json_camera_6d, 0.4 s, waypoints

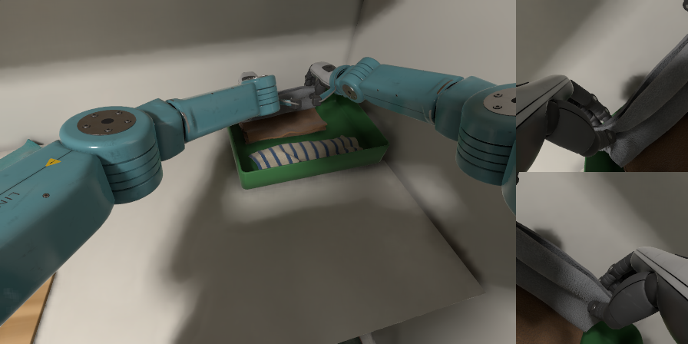R 155 -229 723, -10 28 95, -24 -94 25, 8, tips 16 40 122, 21 62 125, 4 64 126. L -24 -192 693, -10 29 95, 24 94 -26, 5, tips 15 -39 123, 23 -57 126, 4 -60 125. Base. Head 0 52. Camera 520, 0 -62 -78
{"right": {"position": [0.155, -0.229, 0.723], "rotation": [-0.966, 0.201, -0.161, -0.237, -0.939, 0.250], "gripper": 0.008, "thumb": [0.016, 0.040, 0.122], "index": [0.021, 0.062, 0.125], "middle": [0.004, 0.064, 0.126]}, "left": {"position": [-0.024, -0.192, 0.693], "rotation": [0.966, -0.200, 0.162, 0.237, 0.937, -0.255], "gripper": 0.005, "thumb": [0.015, -0.039, 0.123], "index": [0.023, -0.057, 0.126], "middle": [0.004, -0.060, 0.125]}, "base": [0.000, 0.000, 0.000], "head": [0.000, 0.901]}

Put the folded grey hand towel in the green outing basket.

{"right": {"position": [0.159, -0.211, 0.723], "rotation": [-0.966, 0.200, -0.163, -0.238, -0.937, 0.256], "gripper": 0.000, "thumb": [0.018, 0.058, 0.114], "index": [0.020, 0.046, 0.119], "middle": [0.004, 0.054, 0.122]}, "left": {"position": [-0.021, -0.173, 0.694], "rotation": [0.966, -0.199, 0.162, 0.237, 0.936, -0.260], "gripper": 0.000, "thumb": [0.018, -0.062, 0.113], "index": [0.020, -0.040, 0.118], "middle": [0.005, -0.052, 0.122]}, "base": [0.000, 0.000, 0.000], "head": [0.000, 0.901]}
